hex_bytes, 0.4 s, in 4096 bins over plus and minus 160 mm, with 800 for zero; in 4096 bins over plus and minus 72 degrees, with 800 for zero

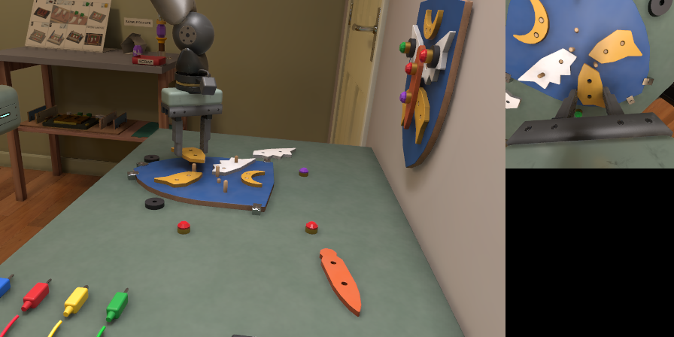R -108 285 839, -1 100 0, -86 -1 -51, 45. Camera 332, 2 36 93, 100 -6 0

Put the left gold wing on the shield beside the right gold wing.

7FA7F78DC80080E7F6A3D
